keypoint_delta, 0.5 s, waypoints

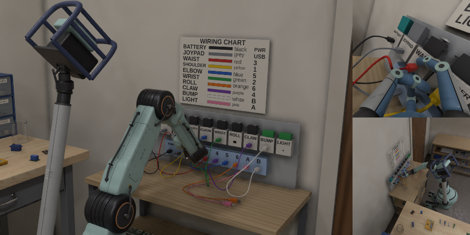R 7 485 1849, -31 -6 95, 95 -1 31, 31, tips 0 28 102, 19 10 147, -19 10 146. Base. Camera 652, 0 22 98, 100 -1 0

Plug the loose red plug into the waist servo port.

R491497484498509498489510498t500500499i500500500m500500500 B500500500
